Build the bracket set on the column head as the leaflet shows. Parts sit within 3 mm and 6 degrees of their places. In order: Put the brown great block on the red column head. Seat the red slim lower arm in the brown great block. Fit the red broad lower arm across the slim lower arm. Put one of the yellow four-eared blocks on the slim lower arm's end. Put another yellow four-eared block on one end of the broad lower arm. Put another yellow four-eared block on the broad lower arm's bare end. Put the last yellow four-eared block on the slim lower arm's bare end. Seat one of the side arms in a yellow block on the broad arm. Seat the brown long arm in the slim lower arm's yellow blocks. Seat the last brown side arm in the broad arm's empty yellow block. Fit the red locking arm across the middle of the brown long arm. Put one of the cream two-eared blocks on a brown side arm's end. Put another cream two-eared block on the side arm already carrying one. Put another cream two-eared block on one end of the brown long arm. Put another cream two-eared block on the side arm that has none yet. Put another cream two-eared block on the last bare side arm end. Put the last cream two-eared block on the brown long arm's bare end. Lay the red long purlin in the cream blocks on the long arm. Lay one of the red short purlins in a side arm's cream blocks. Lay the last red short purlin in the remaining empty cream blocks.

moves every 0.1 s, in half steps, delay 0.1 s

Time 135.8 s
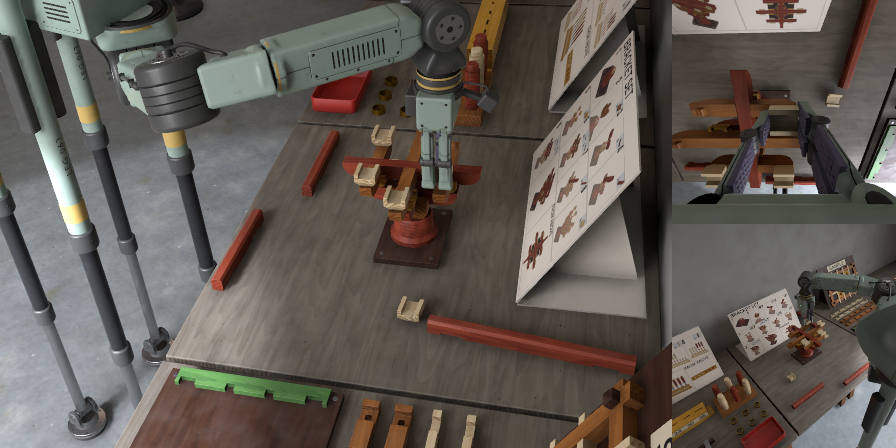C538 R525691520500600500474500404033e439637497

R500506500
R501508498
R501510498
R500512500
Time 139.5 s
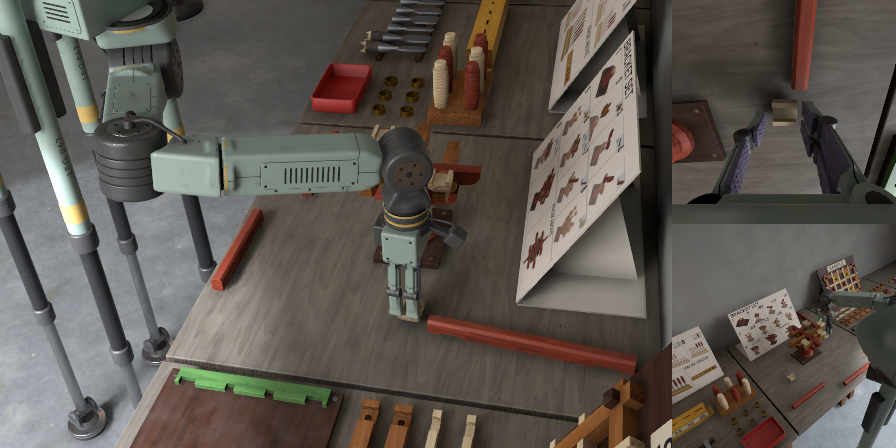C538 R511729490500600500467500406044e421657488

R500522500
R500512500
hold
hold
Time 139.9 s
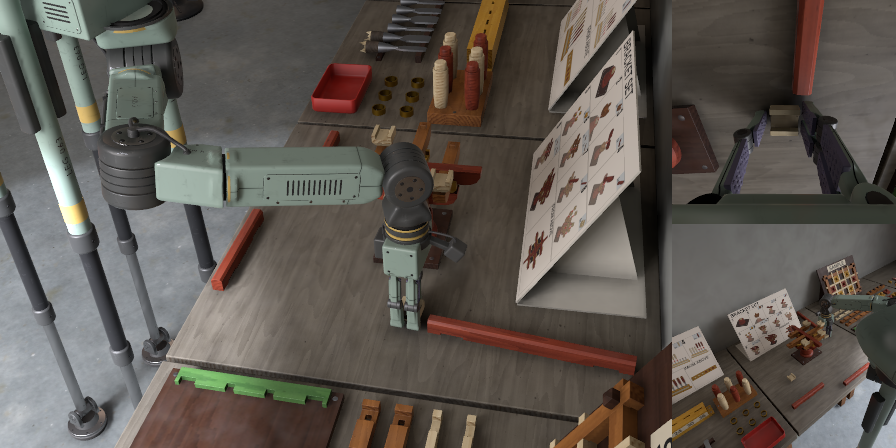C538 R511733490500600500467500406044e422659487

R500498500500500500460
R500498500500500500460
R500500500500500500460
R500500500500500500460
hold
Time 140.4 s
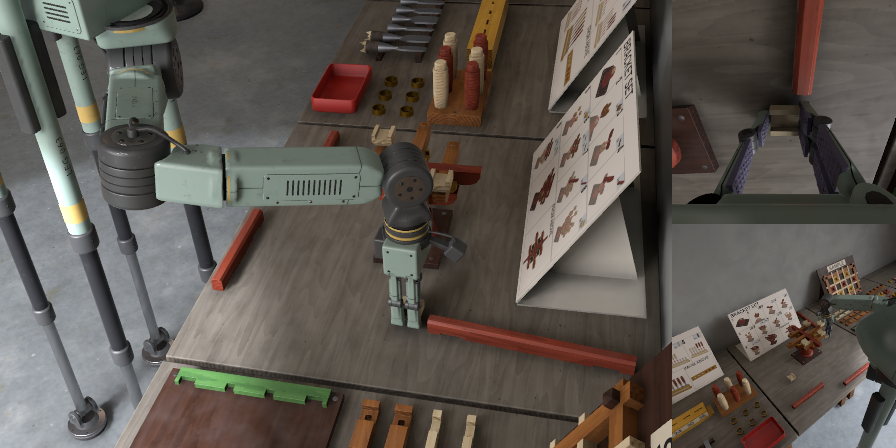C538 R511733490500600500467500406033e422659487

hold
hold
hold
hold
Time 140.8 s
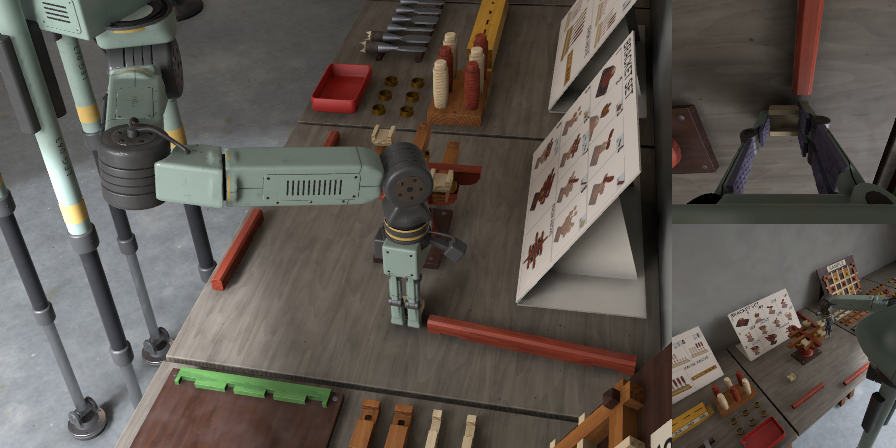C538 R511733490500600500467500406033e422659487

hold
R500480500
R500456500
R500426500
R500406500
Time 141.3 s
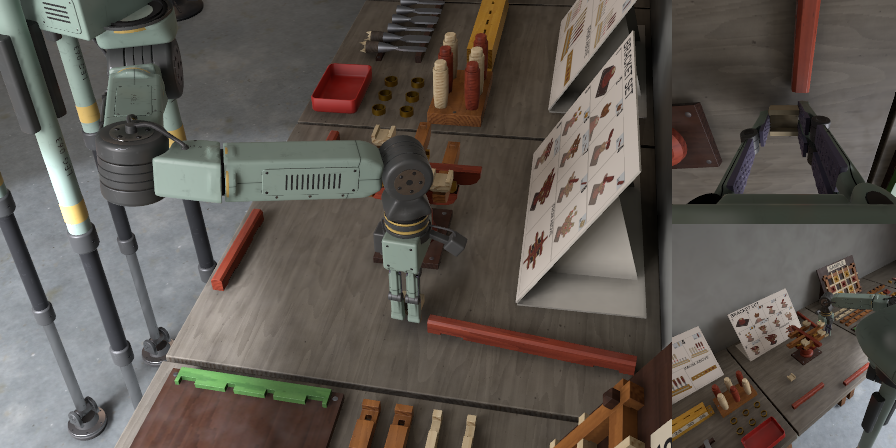C538 R511727490500600500467500406033e421654488

R500396500
R501392498
R500394500
R501394503
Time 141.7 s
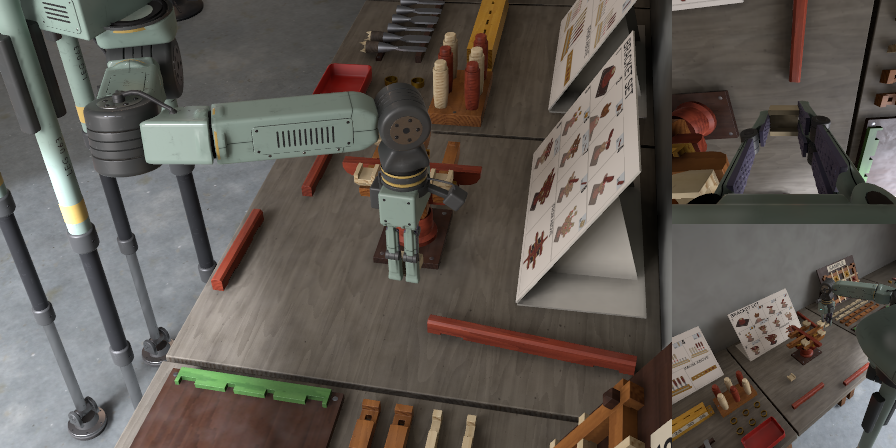C538 R511707490500600500467500406033e420646489

R505404513
R512416529
R522446555499498502500
R531472580499496502500
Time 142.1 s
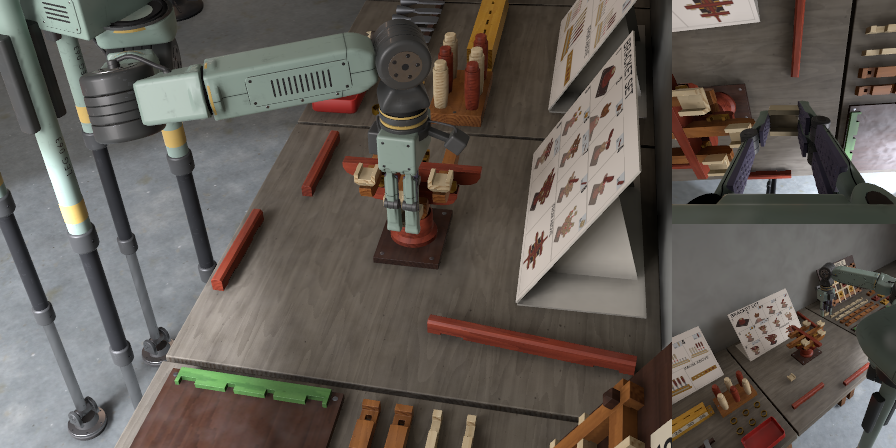C538 R513685495500600500467500406033e424635494

R538492596500496500500e545494512
R539502599500496500500
R541506600
R540508601500496500500
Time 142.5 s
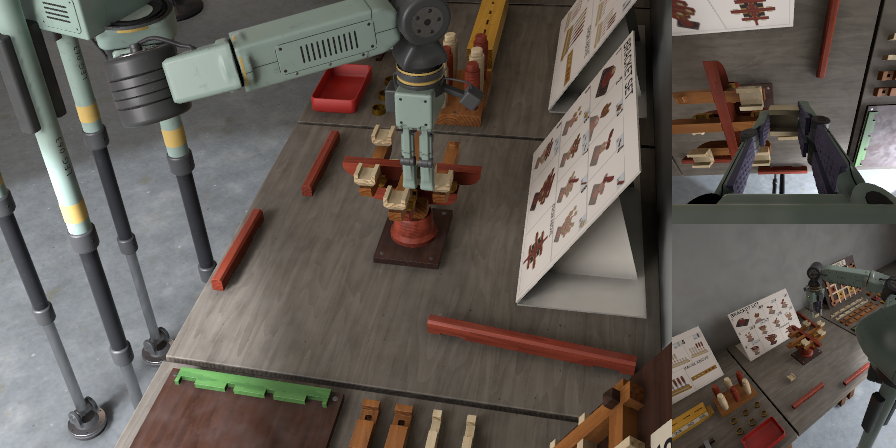C538 R520683515499600499470499405033e434633497

R538508601501496498500
R538508601501496498500
R536508591503496499500e559508525
R531510580502496501500e559528519
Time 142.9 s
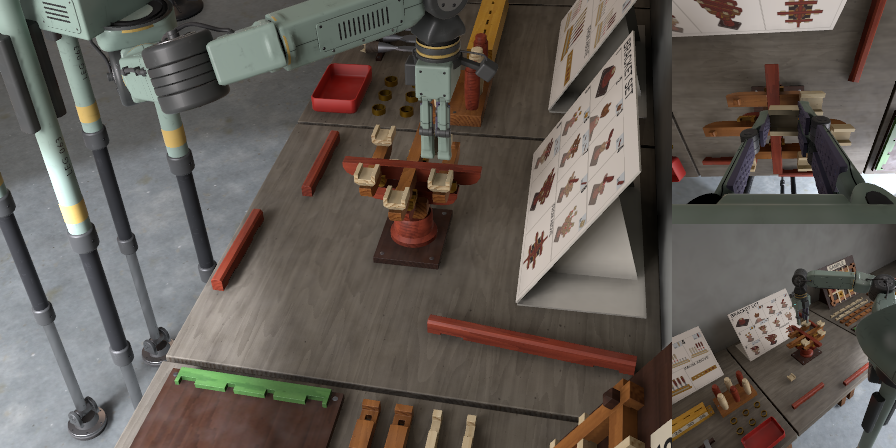C538 R527685533500600499472499404033e444632501

R523514558e545530512
R518518540e530518511
R510524524
R503524512501498498500
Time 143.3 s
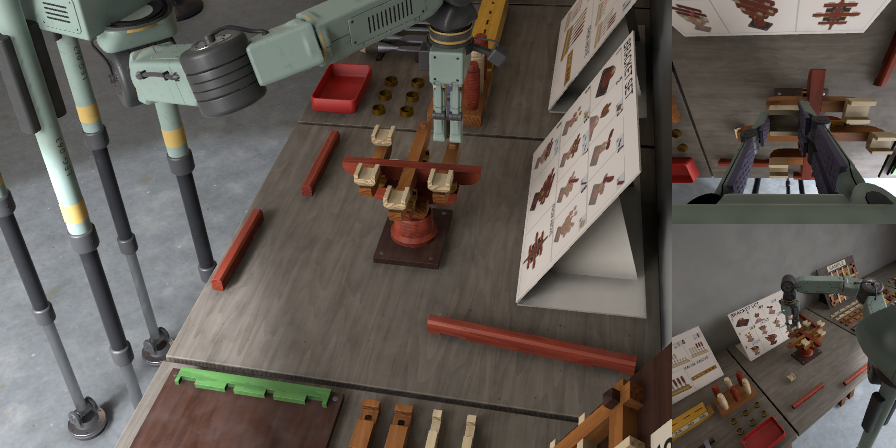C538 R533688548499600500473500404033e454637505

R500518504
R500506500
R500500500
hold
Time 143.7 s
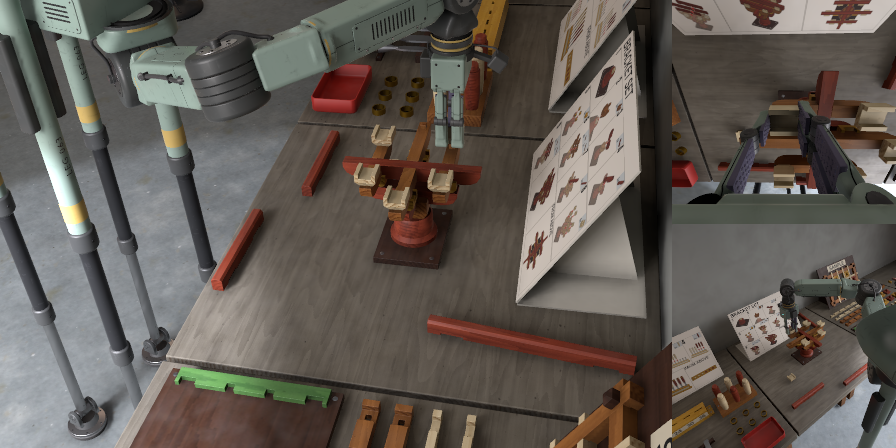C538 R533691549500600500474500403033e454638505

R500500500
R500506500500502500500
R500510500
R500516500
R500516500
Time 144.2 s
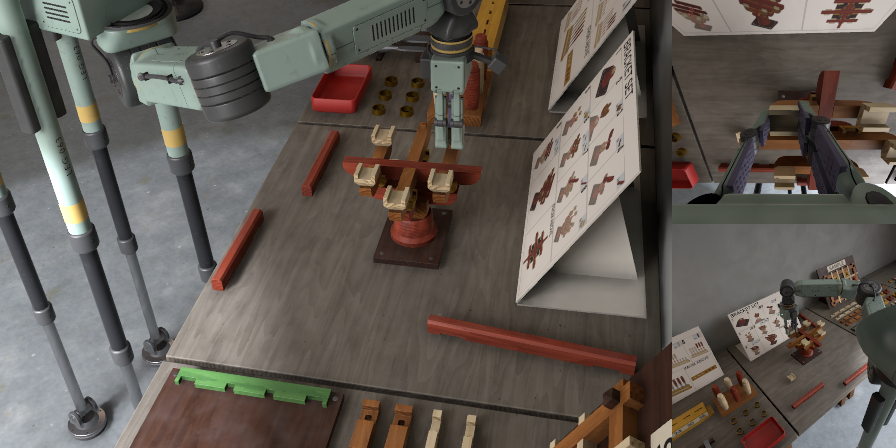C538 R533693549500600500473500404033e454639505

R500510500
hold
hold
hold
R500500500500500500511
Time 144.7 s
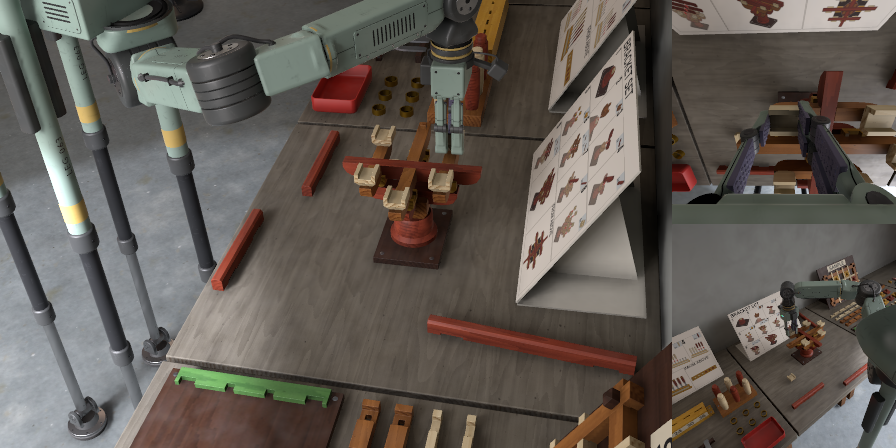C538 R533694549500600500473500404033e454639504

hold
hold
hold
R500496500
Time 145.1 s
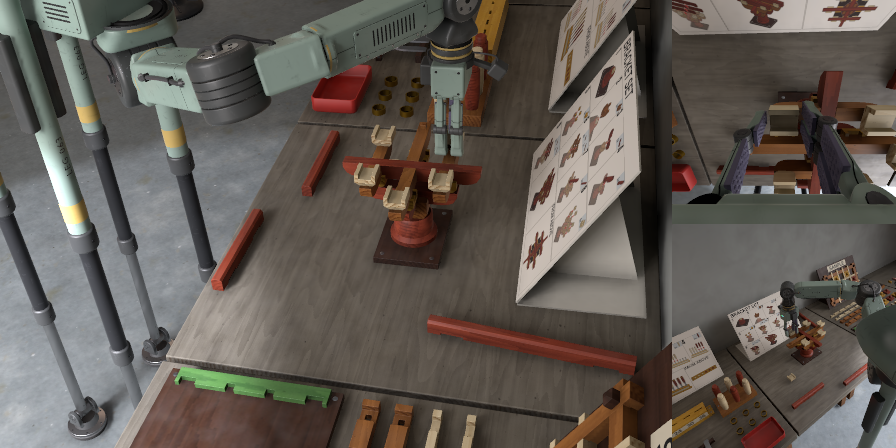C538 R533694549500600500473500404044e454639504

R500480500
R498462506
R484458528
R468464551
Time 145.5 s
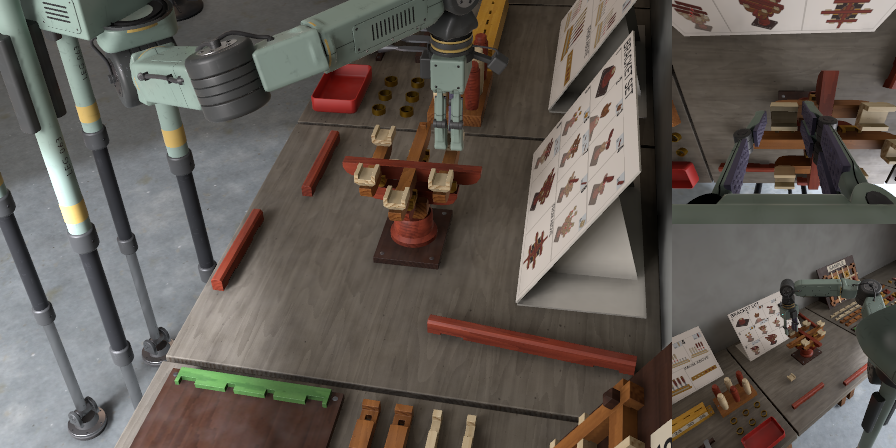C538 R533689550500600500473501404044e454636505

R451480575500498500500
R443498589500496500500
R440518592e516512504
R439534594499498502500e529534503
